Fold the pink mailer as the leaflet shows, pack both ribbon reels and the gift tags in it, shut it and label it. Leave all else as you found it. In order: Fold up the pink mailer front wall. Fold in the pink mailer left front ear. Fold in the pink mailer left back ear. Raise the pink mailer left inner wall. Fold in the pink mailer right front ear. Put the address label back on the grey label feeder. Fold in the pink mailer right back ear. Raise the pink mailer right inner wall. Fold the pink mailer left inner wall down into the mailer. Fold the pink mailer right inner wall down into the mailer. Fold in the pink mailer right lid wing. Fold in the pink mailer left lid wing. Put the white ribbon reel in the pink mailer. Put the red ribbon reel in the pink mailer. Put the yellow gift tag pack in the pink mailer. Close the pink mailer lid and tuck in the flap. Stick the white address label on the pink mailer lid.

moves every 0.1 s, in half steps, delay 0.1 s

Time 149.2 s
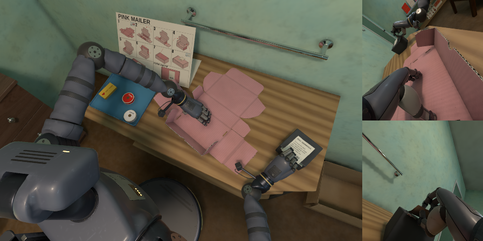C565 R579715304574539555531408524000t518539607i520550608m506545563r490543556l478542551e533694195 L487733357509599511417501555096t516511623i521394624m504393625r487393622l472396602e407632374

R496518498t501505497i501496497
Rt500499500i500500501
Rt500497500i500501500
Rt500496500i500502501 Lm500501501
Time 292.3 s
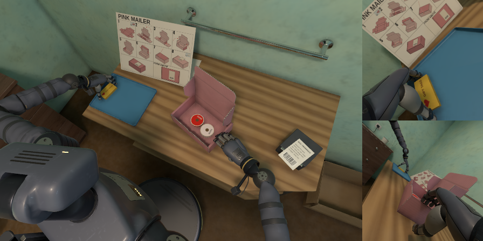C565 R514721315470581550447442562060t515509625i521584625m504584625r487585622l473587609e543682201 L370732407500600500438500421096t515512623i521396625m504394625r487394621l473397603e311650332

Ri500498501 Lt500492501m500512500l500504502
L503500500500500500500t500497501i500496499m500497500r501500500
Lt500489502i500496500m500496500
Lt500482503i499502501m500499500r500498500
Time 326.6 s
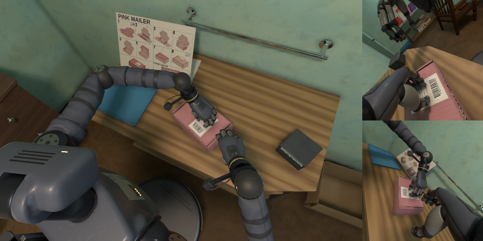C565 R513689303495597526481474595070t515504624i521589625m504589625r488590622l472591609e533698208 L495715343500600500428500569024t515473624i521434625m504434625r488433622l472431609e402661374

L493470493e492482506
L480470482
L469488473
L465508471
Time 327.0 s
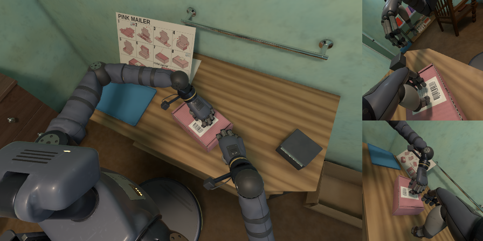C565 R513689303495597526481474595070t515504624i521589625m504589625r488590622l472591609e534698208 L492710340500600500428500569024t515473624i521434625m504434625r488433622l472431609e399658375

L476532480
L491544491
L499532498
hold
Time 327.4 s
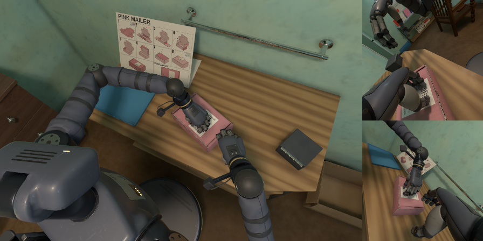C565 R513689303496597526481474595070t515504624i521589625m504589625r488590622l472591609e534698208 L489715337500600500428500569024t515473624i521434625m504434625r488433622l472431609e397661375

hold
hold
L498492501t499499500
L497468502499498498500t499504500i500494500m499494500r500495500l500496500
L486436505496486491500t500513500i500486500m500486500r500487500l500487500e462468509
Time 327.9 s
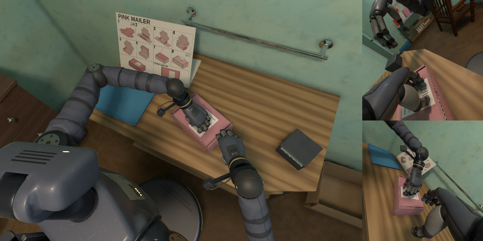C565 R513689303495597526481474595070t515504624i521589625m504589625r488590622l472591609e534698208 L488715337500600500428499569024t515473624i521434625m504434625r488433622l472431609e397661375

L465420510492476486500t500521500i500479500m500482500r500479500l500480500
L442430528492470481500t500518500i500483500m500484500
L426454547491468480500i500491500m500490500r500490499
L420470556491466480500l500498499
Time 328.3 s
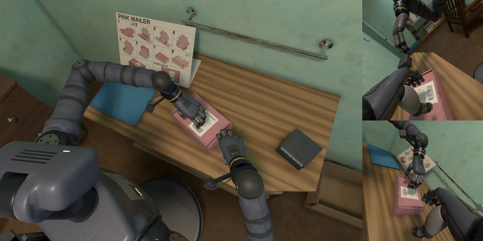C565 R513689303495597526481474595070t515504624i521589625m504589625r488590622l472591609e533698208 L480700341511599497417511555066t515493625i521412625m504414625r488412622l472410609e375655376

L416478558492466481500
L416480558490468482500
L418480557490468482500
L418482557492468481500
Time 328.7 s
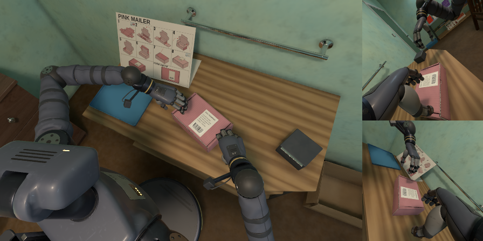C565 R513689303495597526481474595070t515504624i521589625m504589625r488590622l472591609e533698208 L463695354527596495409527532070t515496624i521411625m504411625r487410621l472409608e347654368

L420484556492470481500
L428486550493472483500
L442488543494478487500
L467494526495488493500
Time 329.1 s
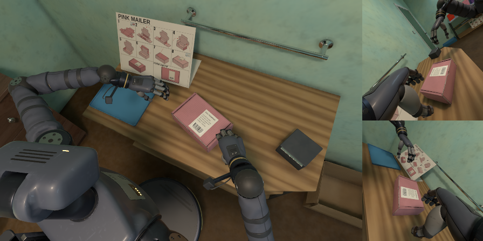C565 R513689303495597526481474595070t515504624i521589625m504589625r488590622l472591609e534698208 L447691365540591497409540510070t515496624i521411625m504411625r487410621l472409608e328648355

hold
L500502500500498500500
hold
hold
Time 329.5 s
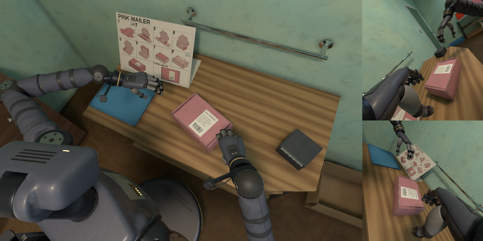C565 R513689303495597525481474595070t515504624i521589625m504589625r488590622l472591609e534698208 L445690367542591498410542505070t515496624i521411625m504411625r487410621l472409608e326648353

hold
hold
hold
hold
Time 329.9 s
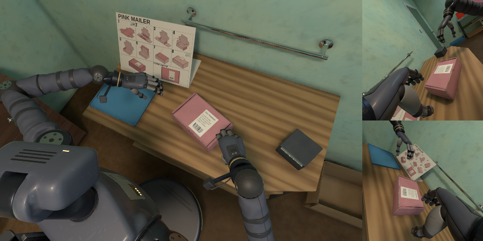C565 R513689303495597526481474595070t515504624i521589625m504589625r488590622l472591609e534698208 L445690367542591498410542505070t515496624i521411625m504411625r487410621l472409608e326648353

hold
hold
hold
hold
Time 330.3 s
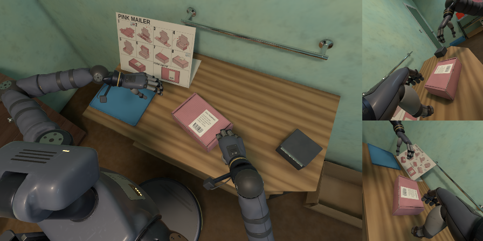C565 R513689303495597526481474595070t515504624i521589625m504589625r488590622l472591609e534698208 L445690367542591498410542505070t515496624i521411625m504411625r487410621l472409608e326648353

hold
hold
hold
hold
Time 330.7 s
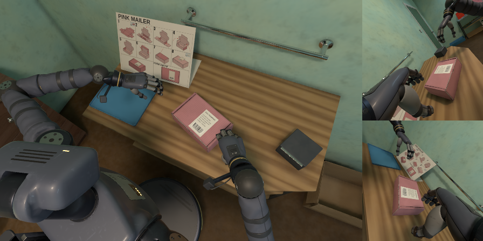C565 R513689303495597526481474595070t515504624i521589625m504589625r488590622l472591609e534698208 L445690367542591498410542505070t515496624i521411625m504411625r487410621l472409608e326648353

done
